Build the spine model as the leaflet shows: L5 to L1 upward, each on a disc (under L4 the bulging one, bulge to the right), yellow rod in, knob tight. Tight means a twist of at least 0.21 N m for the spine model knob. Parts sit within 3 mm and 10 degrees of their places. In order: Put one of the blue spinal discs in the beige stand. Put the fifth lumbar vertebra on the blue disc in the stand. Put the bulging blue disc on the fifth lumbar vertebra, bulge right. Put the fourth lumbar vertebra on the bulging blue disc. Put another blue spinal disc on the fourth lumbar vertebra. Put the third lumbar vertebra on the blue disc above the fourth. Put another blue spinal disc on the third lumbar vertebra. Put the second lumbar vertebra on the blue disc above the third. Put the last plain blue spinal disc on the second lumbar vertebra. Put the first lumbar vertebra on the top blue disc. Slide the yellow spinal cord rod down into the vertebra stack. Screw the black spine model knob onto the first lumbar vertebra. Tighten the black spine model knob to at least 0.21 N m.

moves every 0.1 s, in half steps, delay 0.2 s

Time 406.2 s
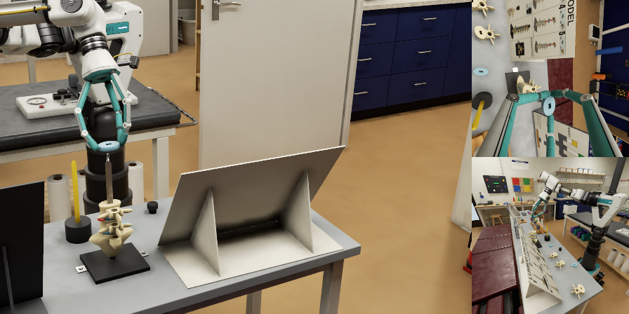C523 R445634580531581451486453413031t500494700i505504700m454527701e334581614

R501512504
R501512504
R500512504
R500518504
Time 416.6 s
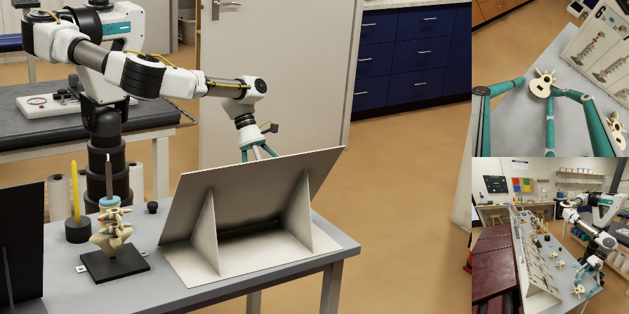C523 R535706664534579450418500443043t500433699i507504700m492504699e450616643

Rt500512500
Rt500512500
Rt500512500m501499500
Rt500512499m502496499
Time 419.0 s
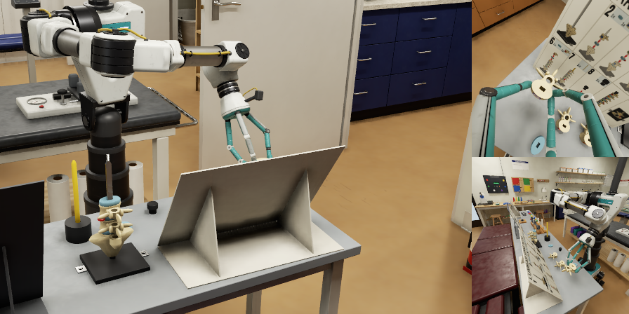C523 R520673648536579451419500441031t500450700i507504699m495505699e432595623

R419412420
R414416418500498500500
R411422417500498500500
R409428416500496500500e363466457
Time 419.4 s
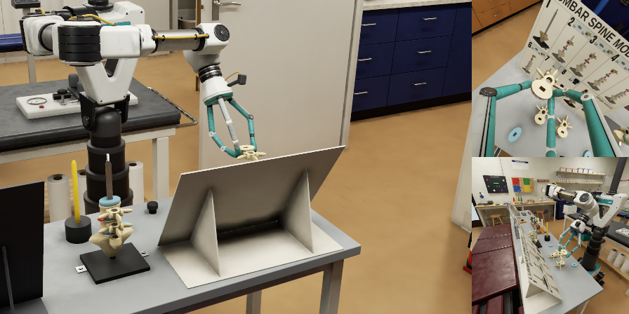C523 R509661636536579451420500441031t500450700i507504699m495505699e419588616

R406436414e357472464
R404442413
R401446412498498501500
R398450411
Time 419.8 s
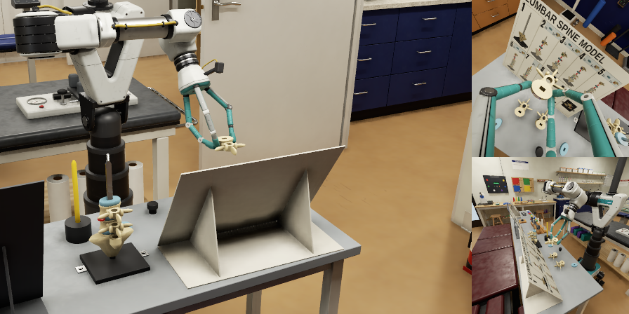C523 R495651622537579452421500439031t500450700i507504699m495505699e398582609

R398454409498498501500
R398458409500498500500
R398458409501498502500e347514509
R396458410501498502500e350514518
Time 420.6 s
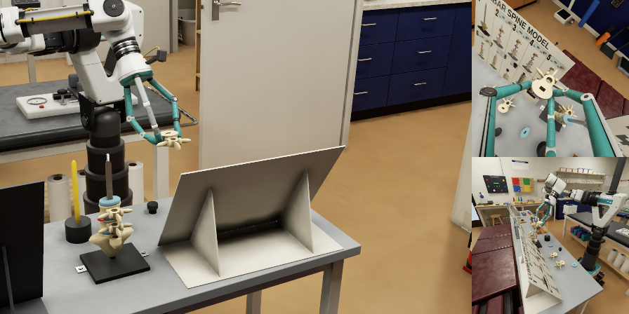C523 R461636591538579453422500437031t500450700i507504699m495505699e347584609

R408472418
R424482433
R441490448
R464494469498500501500
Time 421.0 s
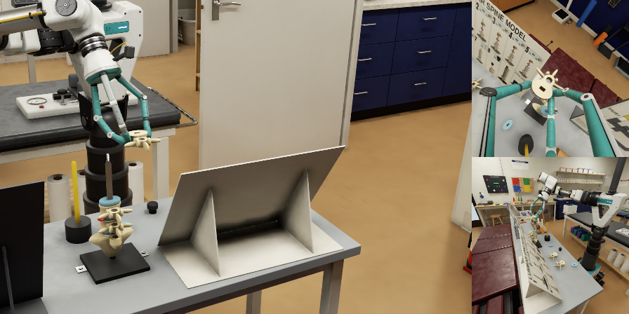C523 R446632578539580453423500436031t500450700i507504699m495505699e331589614

hold
R494496496
hold
hold
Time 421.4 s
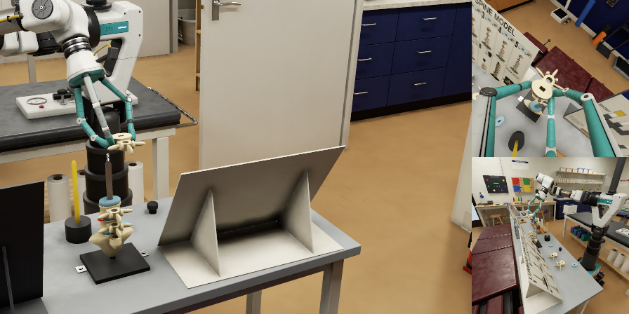C523 R441632573539579453423499436031t500450700i507504699m495505699e327591615

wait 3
R502496506
hold
hold
R502496506
hold
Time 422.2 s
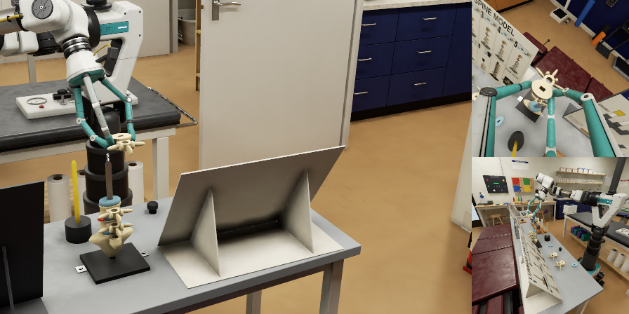C523 R441632573538579453423499436031t500450700i507504699m495505699e327591615

hold
R485498506502500499500
R471498507504500499500
R460500507506500500500
R462504506
R472508507
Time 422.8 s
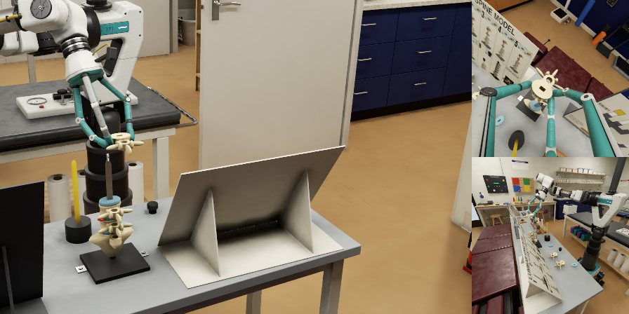C523 R440632574539580453423500436031t500450700i507504699m495505699e326591616

R483510505
R491512504
R495512504
R499512503
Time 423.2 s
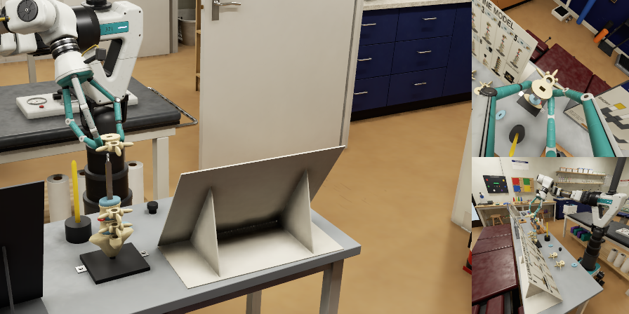C523 R435633574539581455423501436031t500450700i507504699m495505699e321593619

R500512504
R500512504
R500512504
R501518504
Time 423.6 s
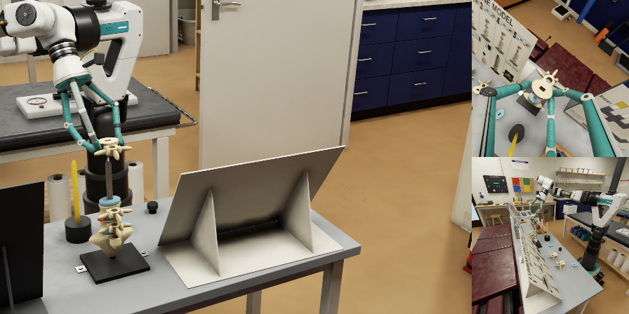C523 R434635574539581455423501436031t500450700i507504699m495505699e320594619

R501522504
R501528504
R501530502
R499532503
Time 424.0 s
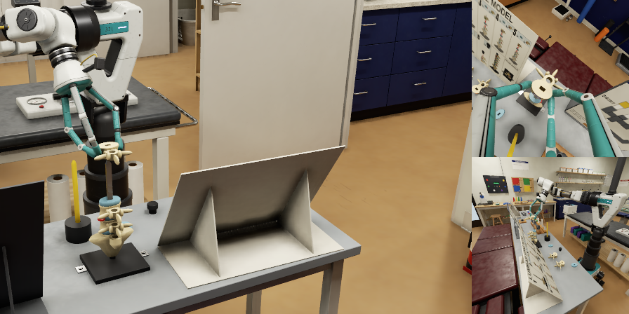C523 R434638574539581455423501436031t500450700i507504699m495505699e320595619

R499534503e490506508
R500548504e490510506
R501566504e491514506
R501582504e489518504
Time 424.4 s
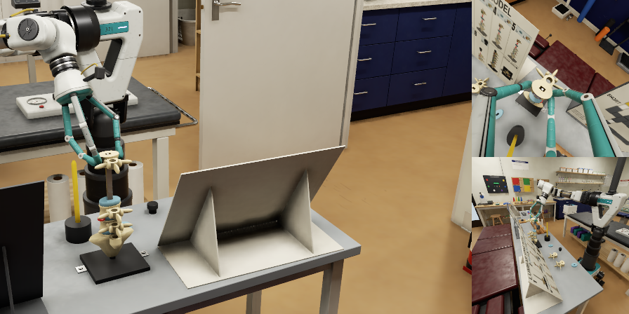C523 R434644574539581455423501436031t500450700i507504699m495505699e319596620

R501586504
R501572504
R501554504
R501536504
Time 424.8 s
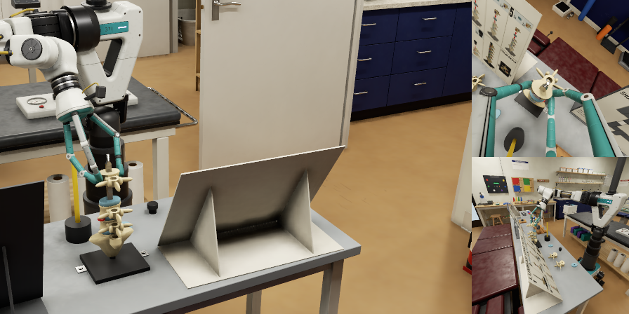C523 R434657574539581455423501436031t500450700i507504699m495505699e318599620

R501522504
R501512504
hold
hold
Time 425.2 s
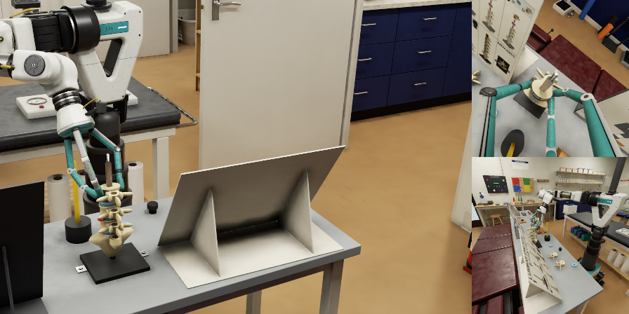C523 R434663574539581455423501436031t500450700i507504699m495505699e318600620

hold
Rt500488500i501501500m500500501
Ri501502500m500500501
Rt500488500i502502500m500499500
Rt500488499
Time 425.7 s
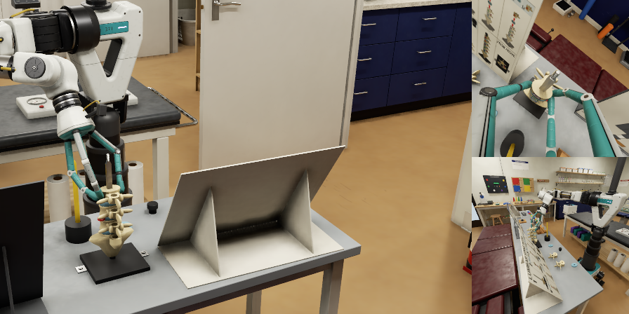C523 R434664574539581455423501436031t500449700i507504700m495505700e319600620

Rt500492500i500499500m501498498
Rt500495500i499499500m501497498
Rt500500501m501496498
Rt500501500m502495498
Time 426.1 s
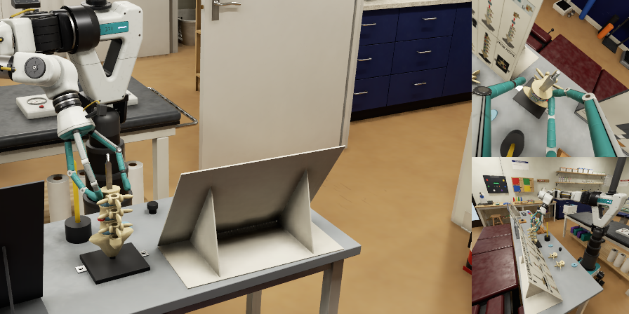C523 R434664574539581455423501436046t500432700i509506700m494506700e319600620

Rm503494499
Rm504494499
hold
Rm504494499
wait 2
R498492501
R494486500500498500500m503495497
R487474516500494500500m502496498
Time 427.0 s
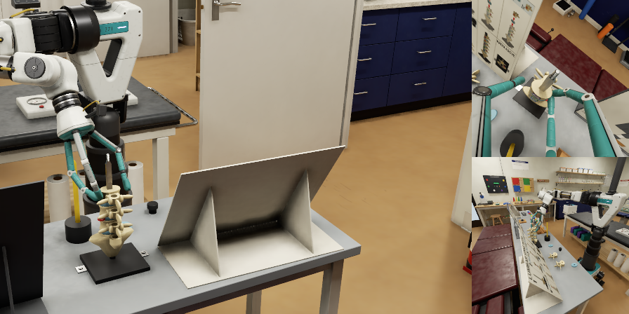C523 R434664574538581455423501436043t500432700i508505700m495505700e319600620

R482464537500490500500m501499498
R491464570500484500500m499501499
R507470594500476500500m498504500
R533488612499468503500t500501500m497503501
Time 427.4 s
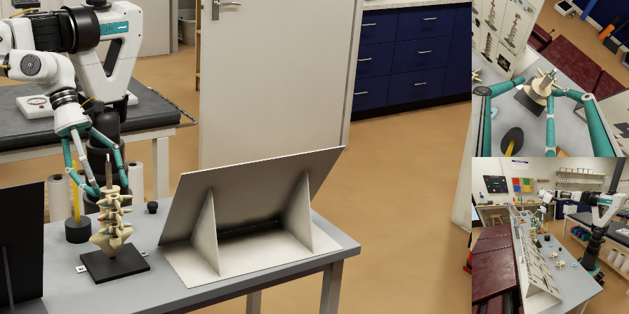C523 R432661576540581456425501434042t500432700i508505700m496502699e316600621

R556504620499462503500m498501502
R573518620499456503500m498499501e531492475
R582528616499452503500
R586532608498448501500
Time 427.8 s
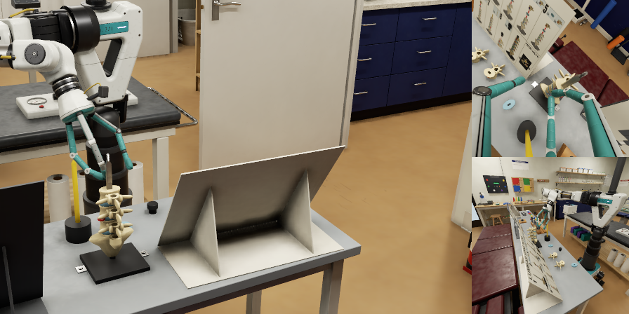C523 R436658591545581462435500424044t500432700i508505700m494505699e315600622

R585536602498448501500
R586540597498448501500
R586540593498448501500
R587542590498446501500
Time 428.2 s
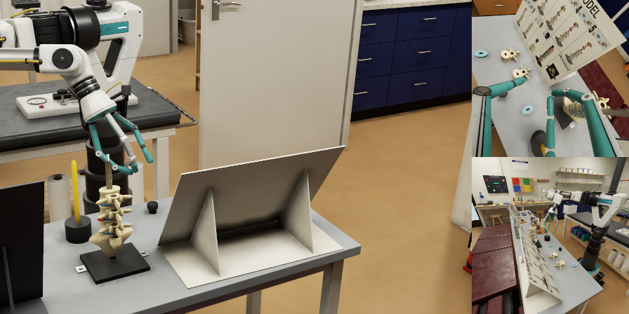C523 R449663609553581474457499410044t500432700i508505700m493504699e324598616

R587542590498446501500e585508464
R588544592498446501500
R590544593497448499500
R592548597497448499500
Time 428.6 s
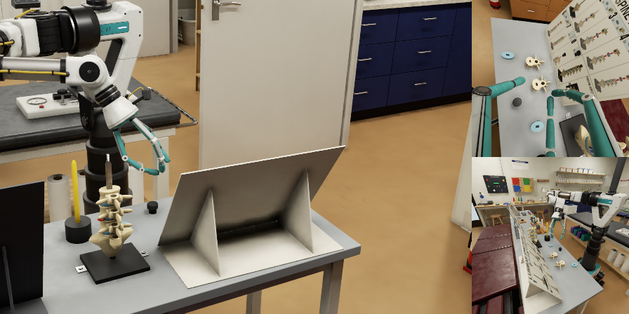C523 R463670624557581489485497401044t500432700i508505700m493504699e337600610

R595550598497450499500e615526474
R597552599497452499500e623528479
R597556599497456499500e628530486
R590560593497462499500e622536493
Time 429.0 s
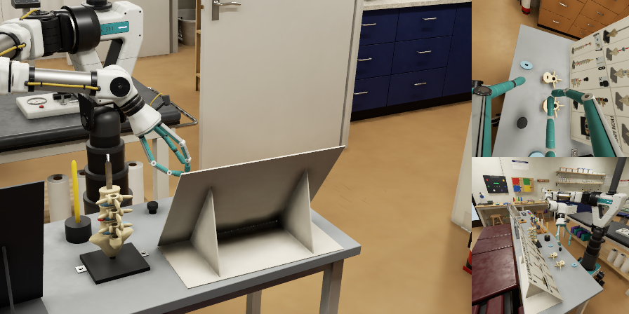C523 R477678639558581504513496401044t500432700i508505700m493504699e355602605

R581562584497470499500e610540500
R562560564497480499500e583540504
R543552543e555532504
R523536525
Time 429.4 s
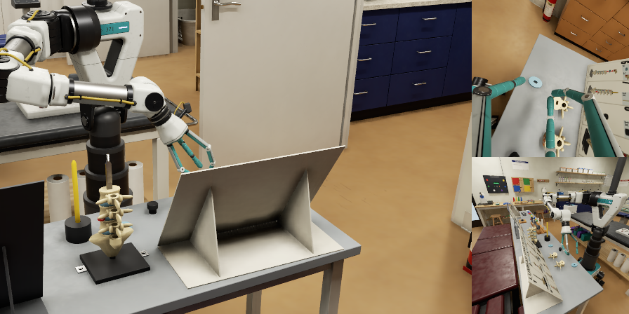C523 R492687654556582516534495406044t500432700i508505700m493504699e376607603

hold
hold
hold
hold
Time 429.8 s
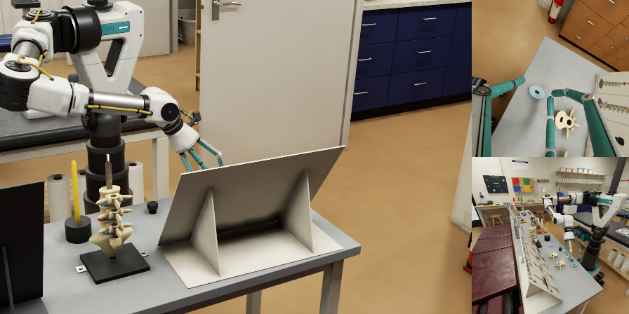C523 R497694660555581518539494408044t500432700i508505700m493504699e384611604

R504518500
R508538499
R508554499
R508556499
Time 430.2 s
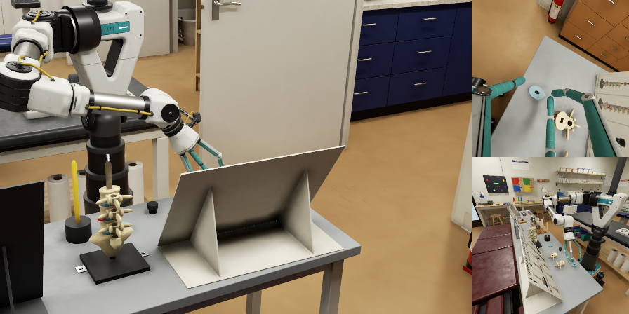C523 R498696660555581518539494408044t500432700i508505700m493504699e384611604

R504546500499498498500
R503534501
R501520502
R499510503500500500500
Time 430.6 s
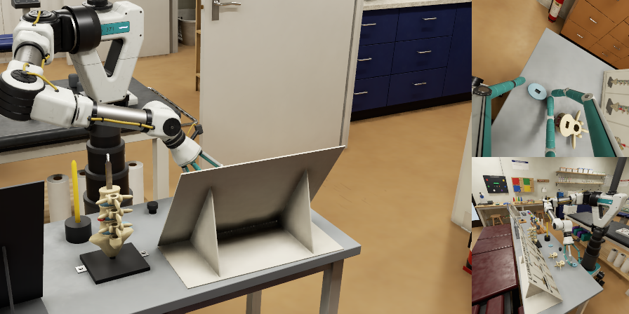C523 R499705659556581518539494408044t500432700i508505700m493504699e385617605

hold
hold
hold
hold
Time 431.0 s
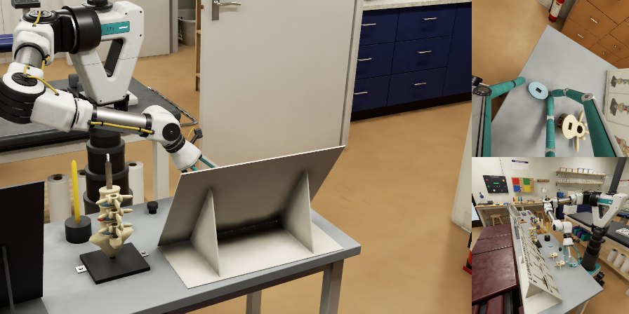C523 R499706659556581518539494408044t500432700i508505700m493504699e385618605

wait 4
Rt500512501i498498500m502499500
hold
Rt500512500i498499500
Rt500512500
Rt500512500
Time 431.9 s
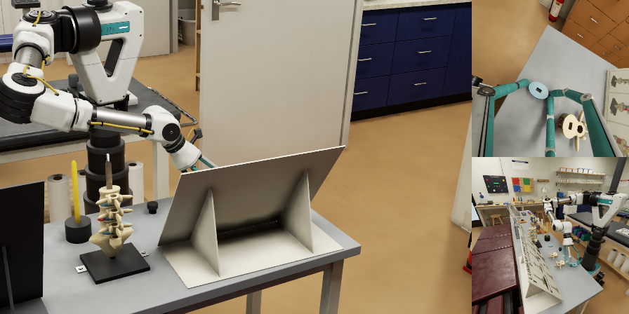C523 R499706659556581518539494408035t500443701i506503700m494504700e385618605

Rt500512500m501497500
Rt500512499m501493499
Rm502490498
Rt500511499m504489497
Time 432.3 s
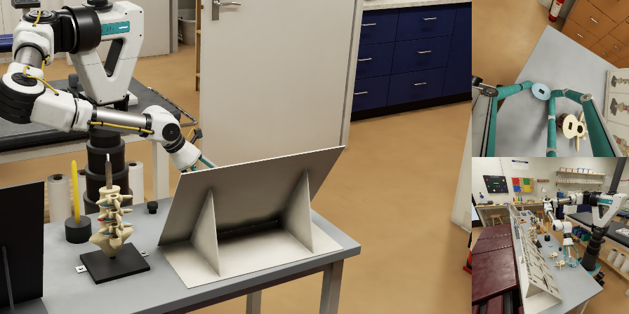C523 R499706659556581518539494408032t500450701i506504700m494508701e385618605

Rm505488496
hold
hold
R501490502
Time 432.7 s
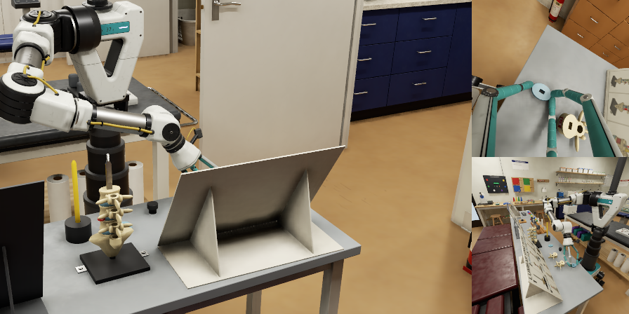C523 R499706659556581518539494408031t500451701i506504700m494508700e385618605

R499478503
R497458497500504500500
R490440491500510500500
R478422472500518500500
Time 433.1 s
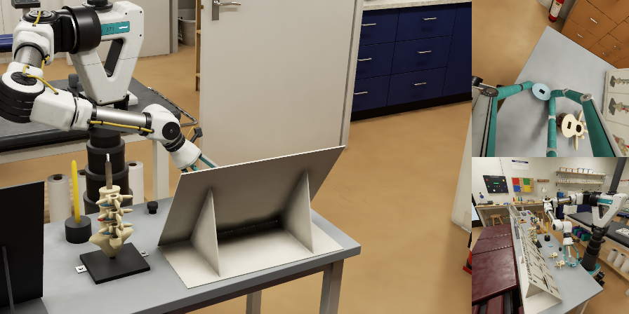C523 R499705659556581518539494408031t500451701i506504700m495508700e385618605

R465410454500526500500e436448491
R452404433500534500500e420442493
R443404421500538500500e406444496
R438410415500544500500e404450501
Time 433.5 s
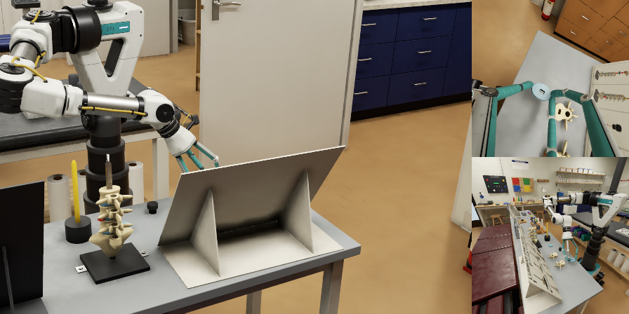C523 R494691652558581511527494404031t500451701i506504700m495508700e377610603

R435416412500546500500e403454506
R436420413498550501500
R438422415498550501500
R442424418499552503500
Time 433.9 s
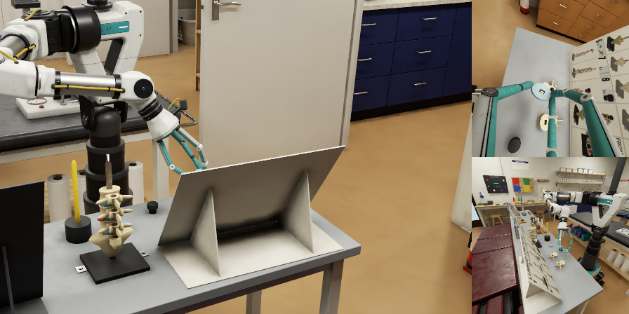C523 R486679639559581500507494400031t500451701i506504700m495508700e366604603

R444424419501552502500
R446424422500550500500
R446424422500550500500
R446424422498550501500
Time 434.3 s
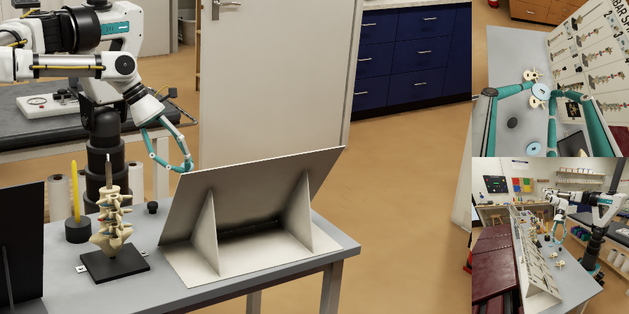C523 R476667624556581483479494402031t500451701i506504700m495508700e355598605

R447424420499552503500
R446424418498552501500e467468513
R445422414498552501500e467466515
R440420412498550501500e465470516
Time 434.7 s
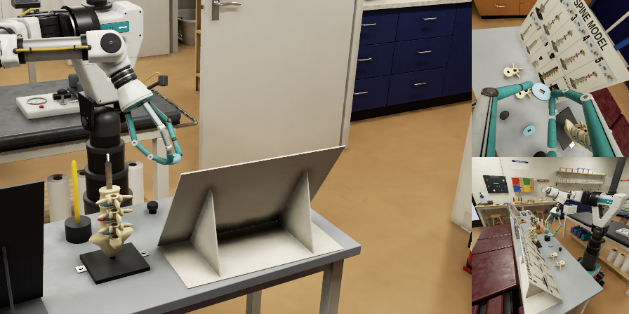C523 R467656611550581469454494411031t500451701i506504700m495508700e348594607

R438420408500550500500e467476515
R437420405500546500500e464480517
R433424402500544500500
R434434403498538501500
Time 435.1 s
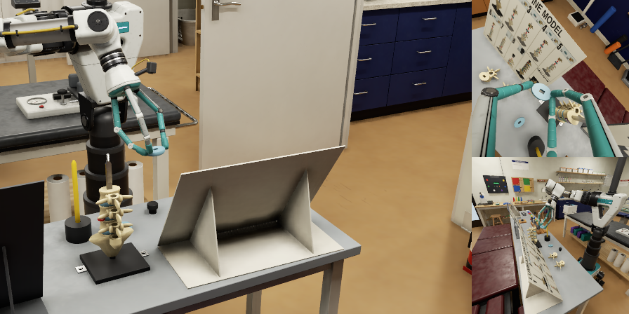C523 R457644595539581457432494427031t500451701i506504700m495508700e343588609

R437444406498532501500
R445462421498522501500
R455476436
R471488460
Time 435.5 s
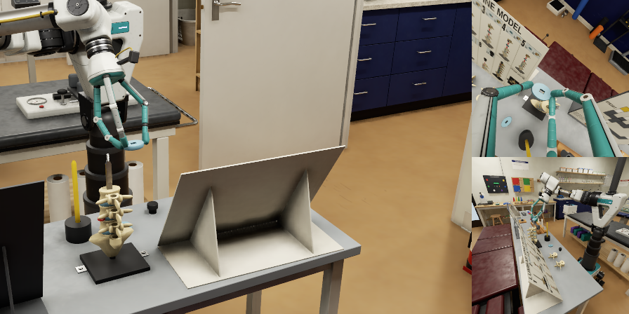C523 R445633578529581449418494443031t500451701i506504700m495508700e337586612

hold
hold
hold
hold
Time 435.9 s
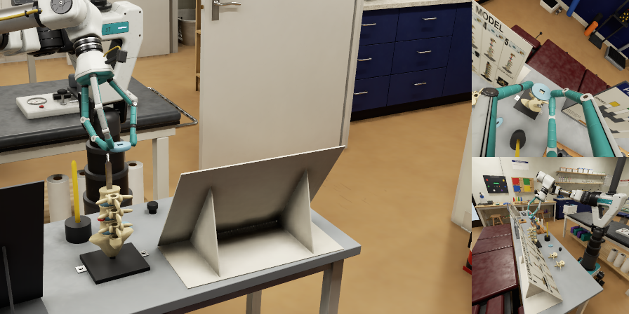C523 R442632572528581448417494445031t500451701i506504700m495508700e334587613

R485498510
R470498516498502501500
R461500520
R462502519
R474504515
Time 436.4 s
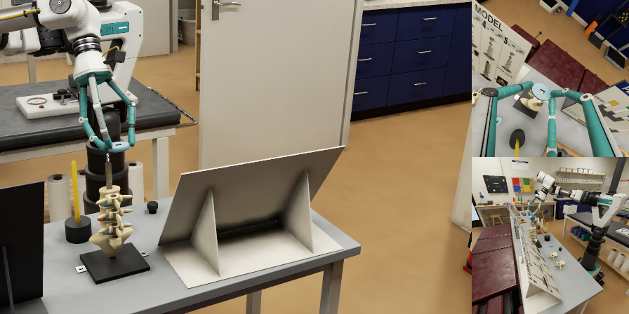C523 R440632573528581448416494445031t500451701i506504700m495508700e332588613

R483508511
R490510508
R496512506
R500512504
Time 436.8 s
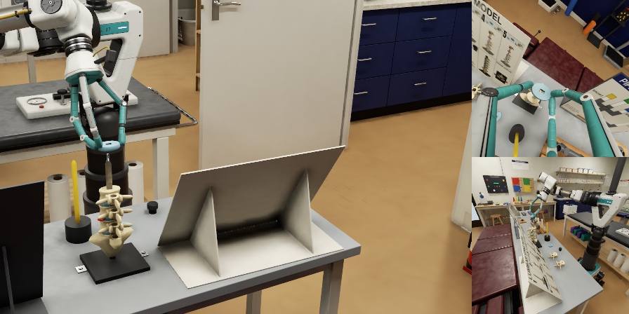C523 R435633575527580447416493446031t500451701i506504700m495508700e327590615

R501512504
R501512504
R501514504
R499518503
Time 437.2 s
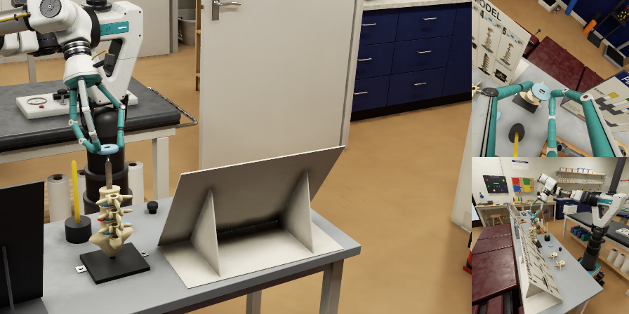C523 R434636575527581447416493446031t500451701i506504700m495508700e327590615

R499524503
R499528503
R501530504
R501530504e489508504
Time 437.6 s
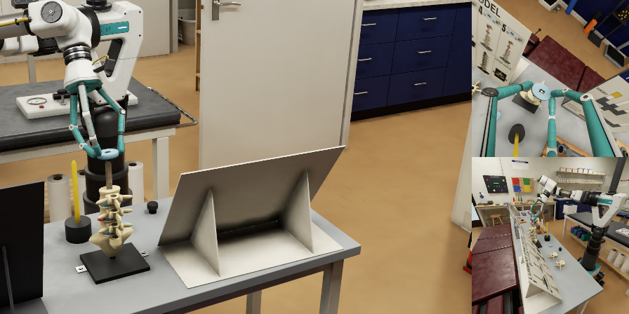C523 R434639575527581447416493446031t500451701i506504700m495508700e327592616

R501532504e491508504
R499536503e490506506
R500544504
R501548504
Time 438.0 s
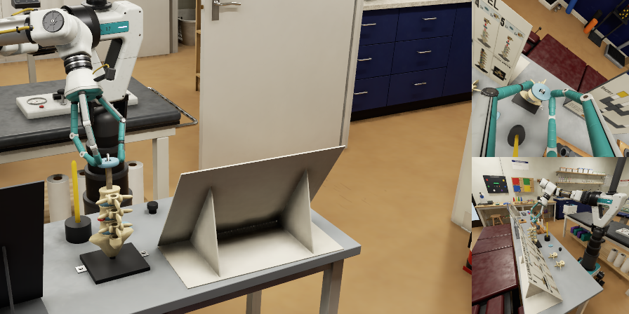C523 R434644575527581447416493446031t500451701i506504700m495508700e326592616

R501546504
R500542504
R500538504
R501530502
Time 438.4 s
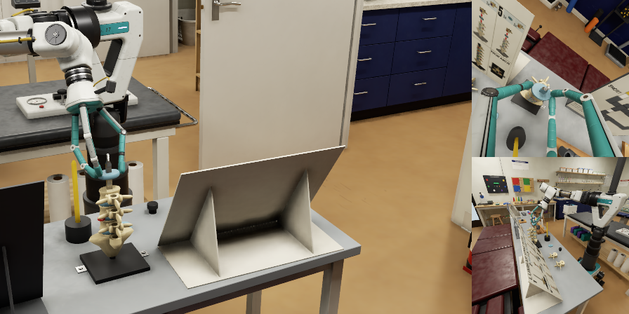C523 R434651575527581447416493446031t500451701i506504700m495508700e326594616

R501522502
hold
hold
hold
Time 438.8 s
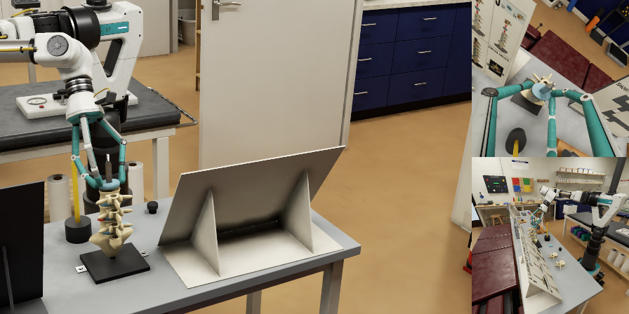C523 R434657575527581447416493446031t500451701i506504700m495508700e326595615

hold
Rt500488500m498496499
hold
Rt500488500
Rt500488499
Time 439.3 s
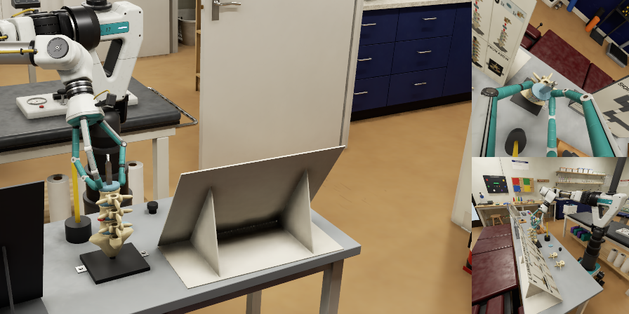C523 R434658575527581447416493446034t500446701i506503700m494507700e326596616

Rt500488499m499497500
hold
Rt500497500m498497500
hold
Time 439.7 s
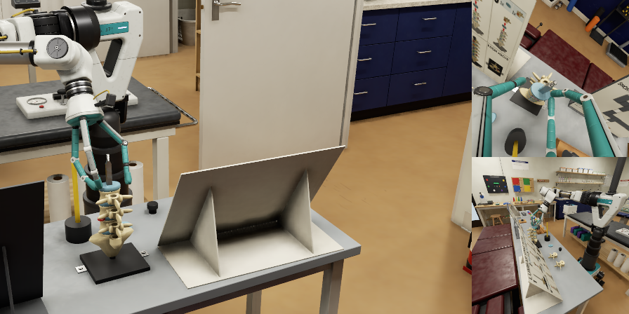C523 R434658575527581447416493446044t500432700i506503700m493507700e326596615

hold
R496492501
R493488503m499496499
R491482521
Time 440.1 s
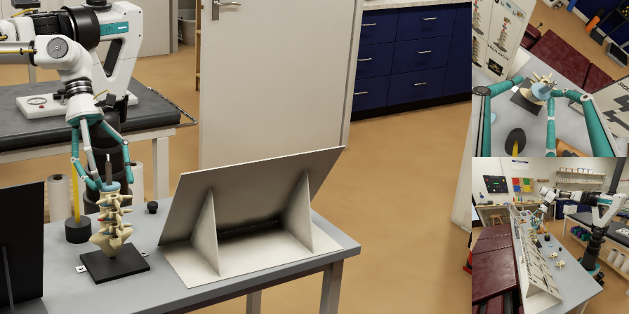C523 R434658575527581447416493446047t500429700i506503700m491507700e326596615

R496480545499498498500m499498499
R513494577499496498500m499499500
R531512600501494497500t500502500i501500500
R551536613502490499500t500503500i501501500
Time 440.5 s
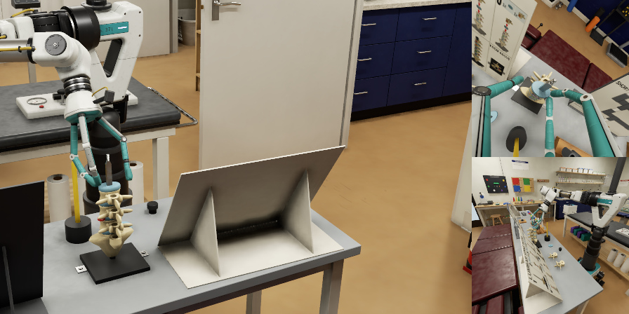C523 R433656577528581448416494446046t500429700i506503700m490503699e325596616

R564552614504490499500e567496467
R573564613504488499500t500502500i501501500
R577572609504488499500i501500500
R580576604503486497500
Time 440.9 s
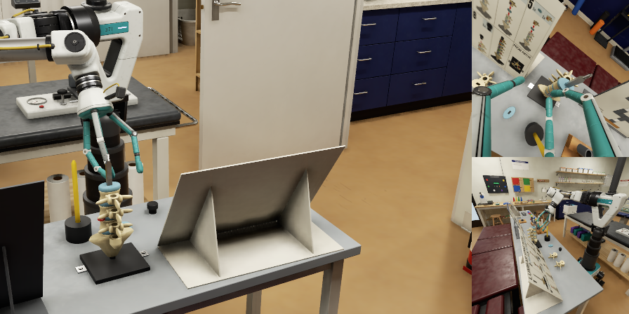C523 R439660593531580449419495442046t500431700i507504700m489503699e331595613

R582580599503486497500
R583582596503488497500
R584584594504488499500e623542475
R579586585504490499500e618546484
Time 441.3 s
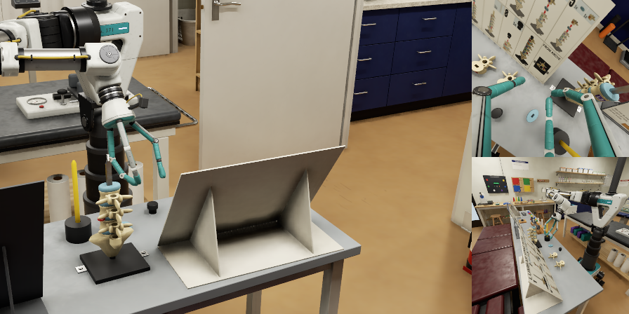C523 R454673611536581453423497436046t500432700i507504700m489503699e353598605

R570584574504492499500e604548491
R552578555e576548496
R535564534501496497500e548540501
R517542517
